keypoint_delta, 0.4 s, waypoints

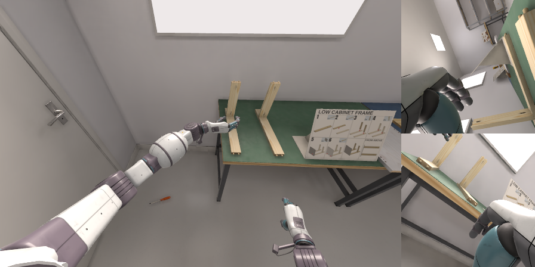R 412 777 217, 22 88 43, 20 -47 86, 55, tips 22 7 153, 21 109 155, 9 54 93. L 179 569 672, 59 7 80, -78 29 55, 62, tips 21 -17 153, 33 -100 155, 9 -99 155. Base. Head 2 46. Camera 1537, 0 72 70, 100 0 0

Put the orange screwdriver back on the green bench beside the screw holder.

R501500500498503495499499504t500500500i500499500m500500500 L448558511440601471434540561t500501499i500500500m500499500 B501500500
